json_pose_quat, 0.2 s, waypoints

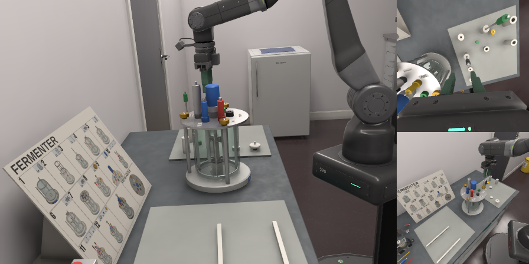R 415 -360 248, 0 1 -100, -68 -73 0, 36. Base. Camera 985 719 512, -41 -85 -32, -89 46 -8
{"arm": {"position": [0.415, -0.360, 0.248], "rotation": [0.002, -0.930, 0.367, 0.003], "gripper": 0.036}, "base": [0.000, 0.000, 0.000]}

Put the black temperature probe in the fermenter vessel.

{"arm": {"position": [0.410, -0.376, 0.237], "rotation": [0.001, -0.937, 0.350, 0.000]}}
